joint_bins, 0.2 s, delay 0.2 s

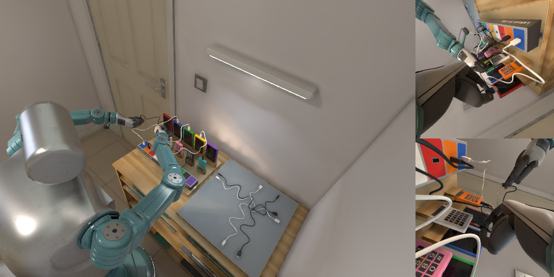R joints 74 -6 -88 56 4 -23 1, 648 167 958, 89 4 -45, 0 100 9, 0, tips 18 36 106, 19 53 107, 6 45 63. L joints 32 70 -41 101 144 -14 -158, 576 324 990, 96 0 -28, 0 100 0, 3, tips 15 -34 124, 16 -59 125, 6 -45 63. Torso joints 319. Base. Camera 29 -522 1843, 58 39 -71, 63 -77 9

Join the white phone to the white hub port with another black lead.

107 125 148 125 60 132 152 0 128 128 128 128 128 128 128 128 128 128 128 128 128 128 128 128 0 128 128 128 128 128 128 128 128 128 128 128 128 128
